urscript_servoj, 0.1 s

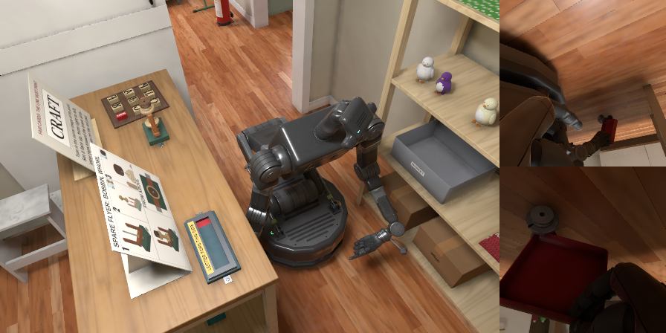R joints 20 5 47 23 10 48 -146, 229 -555 187, 26 -94 23, 49 -8 -87, 0, tips 15 39 124, 25 49 125, 7 52 124, -10 43 55, -22 42 51. L joints 22 12 -4 66 78 -83 80, 383 91 288, 12 -98 17, 31 20 93, 52, tips 15 -1 125, 15 -92 126, 6 -44 74, -10 -41 66, -21 -39 59. Torso joints 22. Base. Camera 951 -572 1852, -62 22 -75, 42 91 -8
servoj([0.3514, 0.0817, 0.8156, 0.4006, 0.1718, 0.8444, -2.5526]) # right
rq_move(255) # right
set_thumb([0.015, 0.039, 0.124]) # right
set_index([0.025, 0.049, 0.125]) # right
set_middle([0.007, 0.052, 0.124]) # right
set_ring([-0.010, 0.043, 0.055]) # right
set_little([-0.022, 0.042, 0.051]) # right
servoj([0.3856, 0.2115, -0.0733, 1.1487, 1.3671, -1.4532, 1.4032]) # left
rq_move(116) # left
set_thumb([0.015, -0.001, 0.125]) # left
set_index([0.015, -0.092, 0.126]) # left
set_middle([0.006, -0.044, 0.074]) # left
set_ring([-0.010, -0.041, 0.066]) # left
set_little([-0.021, -0.039, 0.059]) # left
set_torso([0.022])
set_base([0.000, 0.000, 0.0000])

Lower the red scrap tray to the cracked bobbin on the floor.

servoj([0.3341, 0.0727, 0.8080, 0.4120, 0.1712, 0.8478, -2.5248]) # right
set_thumb([0.020, 0.069, 0.109]) # right
set_index([0.019, 0.036, 0.119]) # right
set_middle([0.005, 0.036, 0.114]) # right
set_ring([-0.010, 0.043, 0.056]) # right
set_little([-0.021, 0.041, 0.051]) # right
set_middle([0.006, -0.043, 0.074]) # left
set_little([-0.021, -0.039, 0.060]) # left
